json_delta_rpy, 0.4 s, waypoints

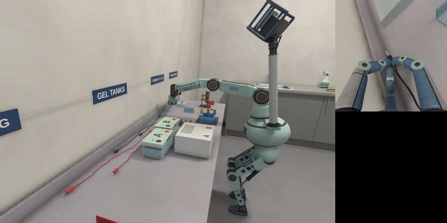R 747 -169 77, 28 -65 -71, -31 64 -71, 7, tips 0 -9 143, 12 4 144, -12 4 144. Base. Camera 202 1597 542, 30 -91 -29, -95 -32 3

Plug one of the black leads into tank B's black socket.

{"arm": {"position": {"x": -47.1, "y": 106.1, "z": 120.8}, "rotation": {"roll": 2.0, "pitch": 0.6, "yaw": 8.7}, "grip": 0.00, "thumb": {"thumb_x": 0.0, "thumb_y": 1.6, "thumb_z": -1.1}, "index": {"index_x": -12.9, "index_y": -1.5, "index_z": -6.0}, "middle": {"middle_x": 11.1, "middle_y": -1.8, "middle_z": -5.0}}, "base": {"forward": 0.0, "left": 0.1, "turn_left": 0.0}}
